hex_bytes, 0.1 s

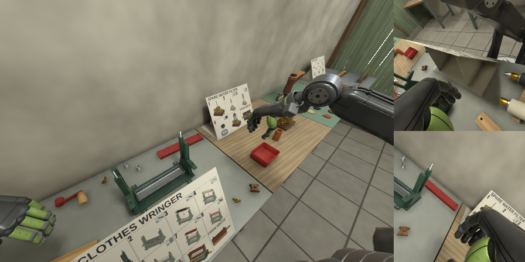R 228 336 398, 0 100 0, -63 0 78, 35, tips 15 22 124, 21 72 125, 4 72 125, -13 73 122, -28 75 109. L -415 405 89, -12 99 -8, -99 -13 -11, 75, tips 15 -2 124, 21 -92 125, 4 -92 126, -13 -93 121, -27 -92 108. Base. Head -14 40. Camera 671, 0 64 77, 100 0 0

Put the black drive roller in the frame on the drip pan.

800800800800800800A238008008008008008008008008008008008008008008008B381488B7F97D38E8375800800800800800800800800800800800800800800800800800800800800
